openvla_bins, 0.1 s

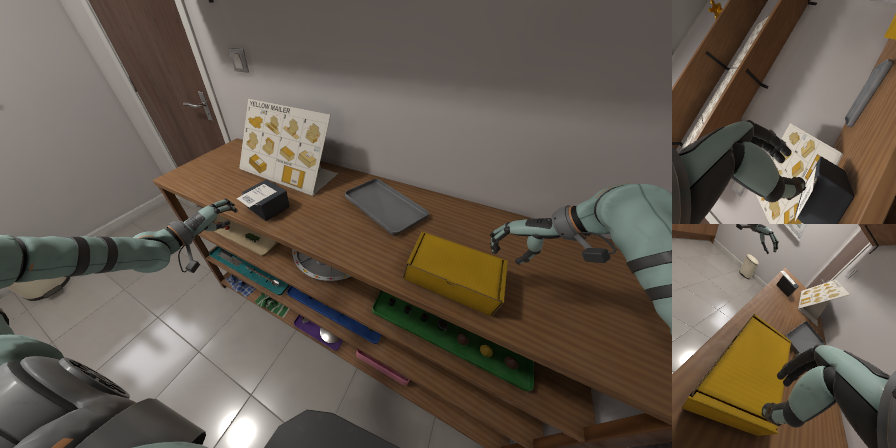R 387 68 543, 1 75 66, -69 -47 55, 34, tips 12 16 104, 17 63 105, 4 63 106. L -300 -21 681, 33 -6 94, -51 83 23, 31, tips 13 -18 104, 17 -61 105, 4 -61 105. Base. Head 23 39. Camera 1427, -3 -73 -68

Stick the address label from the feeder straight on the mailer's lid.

132 127 129 129 121 121 110 128 128 128 128 128 128 128 128 128 113 118 140 135 123 114 99 128 128 128 128 128 128 128 128 128 128 128 128 128 128
